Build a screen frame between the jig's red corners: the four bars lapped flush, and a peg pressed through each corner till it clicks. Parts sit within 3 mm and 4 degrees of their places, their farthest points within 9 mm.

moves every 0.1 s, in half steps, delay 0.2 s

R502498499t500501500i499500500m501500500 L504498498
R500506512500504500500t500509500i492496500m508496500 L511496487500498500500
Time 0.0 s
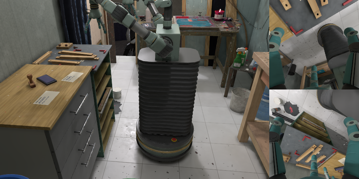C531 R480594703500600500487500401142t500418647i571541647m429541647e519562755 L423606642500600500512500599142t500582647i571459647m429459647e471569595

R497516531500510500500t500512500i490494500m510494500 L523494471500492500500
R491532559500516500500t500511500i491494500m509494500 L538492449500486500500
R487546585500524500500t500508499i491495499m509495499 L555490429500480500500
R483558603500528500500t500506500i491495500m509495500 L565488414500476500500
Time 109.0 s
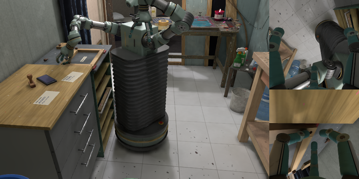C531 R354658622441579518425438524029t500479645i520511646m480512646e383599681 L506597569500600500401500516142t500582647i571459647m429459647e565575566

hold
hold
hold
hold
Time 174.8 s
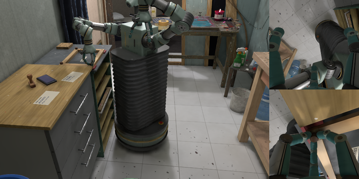C531 R410660616500600499446501584015t500484644i514507644m486507644e382603681 L506597569500600500401500516142t500582647i571459647m429459647e565576566

Rt500497500i502501500m498501500
Ri502501500m498501500
hold
Rm498501500
R501494502t500499500i501501500m498501500
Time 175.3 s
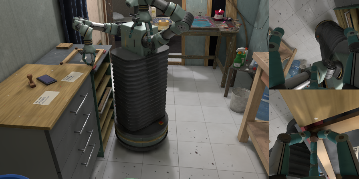C531 R410661616500600499446501584022t500481644i517509644m484509644e382603681 L506597569500600500401500516142t500582647i571459647m429459647e565575566

R502476504
R498452505t500499500i502501500m498501500
R489424517t500497501i503502501m498502501
R476408536t500496502i504502502m497503502
R455420563t500496502i503502502m497503502
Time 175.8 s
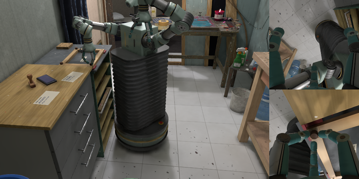C531 R410656616500600499446501584025t500480644i518510644m482510644e383601682 L506597569500600500401500516142t500582647i571459647m429459647e565575566

R436444587t500497502i502502502
R424470603t500498501i502501501m498501501
R420486608
R421492609e478510610
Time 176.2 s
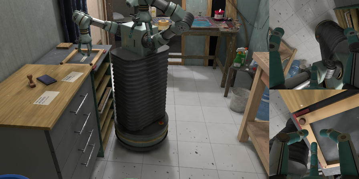C531 R402643627500600499446501584033t500475647i521512646m479513646e382592693 L506597569500600500401500516142t500582647i571459647m429459647e565575566

R423496609
R423498606
R426500602
R438500586
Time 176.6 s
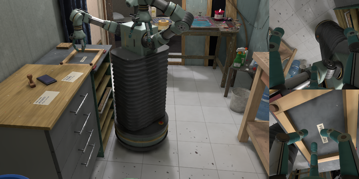C531 R387642646500600499446501584035t500475647i522513647m478513646e378593713 L506597569500600500401500516142t500582647i571459647m429459647e565575566

R453498564
R473498538503500501500
hold
hold
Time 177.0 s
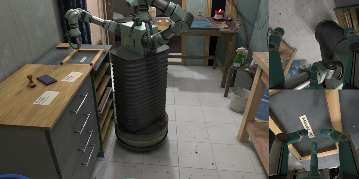C531 R377643660500600499446501584035t500475647i522513647m478513646e378595729 L505597569500600500401500516142t500582647i571459647m429459647e565576566

hold
hold
hold
hold
R503498501
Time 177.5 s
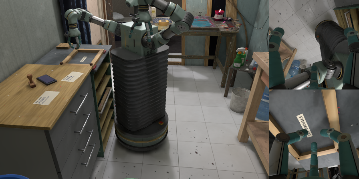C531 R376643661500600500446500584035t500475647i522513647m478513646e378594730 L505597569500600500401500516142t500582647i571459647m429459647e565575566

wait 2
R503498501 B499499500
B494494500
B488488500
B482481500
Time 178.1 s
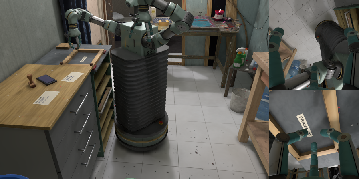C531 R376643661500600500446500584035t500475647i522513647m478513646e378594730 L505597569500600500401500516142t500582647i571459647m429459647e565575566

B476475500
B470469500
B465465500
B461460499
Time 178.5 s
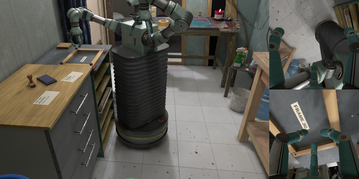C531 R377643673500600500446500584035t500475647i522513647m478513646e379594741 L507597581500600500401500516142t500582647i571459647m429459647e566575577

B458457499
B455454500
B453452500
B452450500
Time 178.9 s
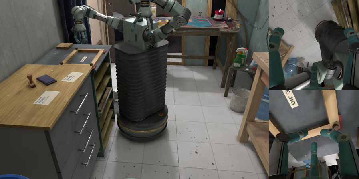C531 R380643698500600500446500584035t500475647i522513647m478513646e382594765 L510597606500600500401500516142t500582647i571459647m429459647e569575600

B452450500
B452450500
B453452499
B455454499
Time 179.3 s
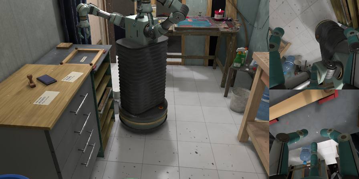C531 R383643728500600500446500584035t500475647i522513647m478513646e385594794 L513597636500600500401500516142t500582647i571459647m429459647e572576630

B458457500
B461460500
B465465500
B471470500
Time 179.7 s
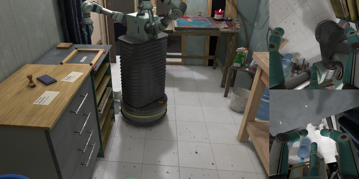C531 R386643756500600500446500584035t500475647i522513647m478513646e388594822 L515597664500600500401500516142t500582647i571459647m429459647e574575657

B476475500
B482481499
B488488499
B494494500
